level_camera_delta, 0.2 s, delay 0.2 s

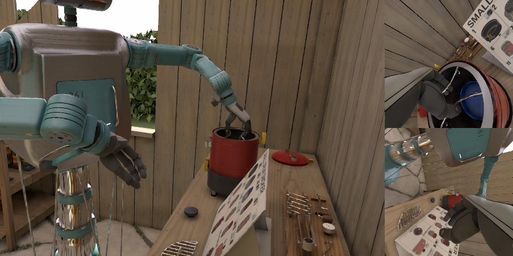R -106 302 623, 59 80 5, 0 -6 100, 18, tips 15 30 124, 21 64 125, 4 64 125. L 193 353 1176, -11 97 21, -97 -15 17, 37, tips 15 -20 124, 21 -71 125, 4 -72 125. Base. Camera 1401, 2 27 96, 100 -6 0

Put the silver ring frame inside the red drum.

R500500500500500500499t500501500i500500500m500500500 L500536500500500500485t500497500i500502500m500500500 B500500500
